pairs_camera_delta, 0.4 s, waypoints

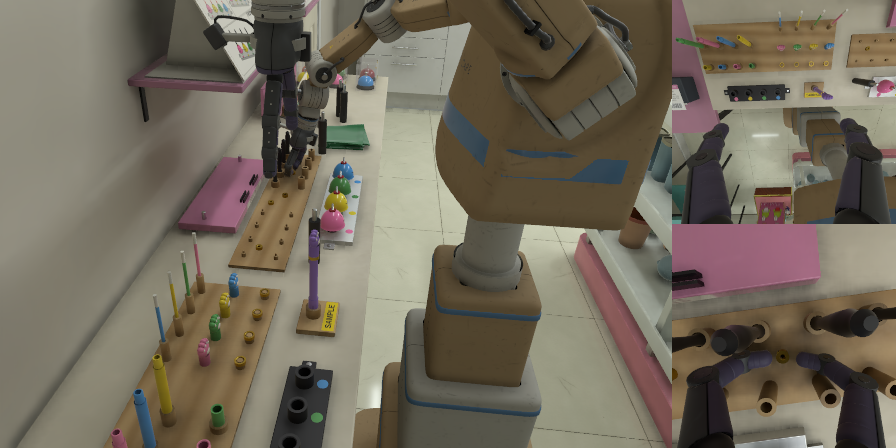R -122 -144 1509, -27 78 56, 28 -49 82, 24, tips 0 -21 130, 0 20 131. L -68 -105 684, -3 85 52, 10 -51 85, 126, tips 0 75 146, 0 -74 147. Base. Camera 677, 3 -85 -52

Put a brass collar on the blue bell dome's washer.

R: position x=+0 y=+5 z=+2 rotation rx=+0.0 ry=-0.1 rz=+0.1 grip=-14 thumb thumb_x=+0 thumb_y=+7 thumb_z=+0 index index_x=+0 index_y=-8 index_z=+0 | L: position x=+0 y=+0 z=+0 | base forward=+0 left=+0 turn_left=+0.0
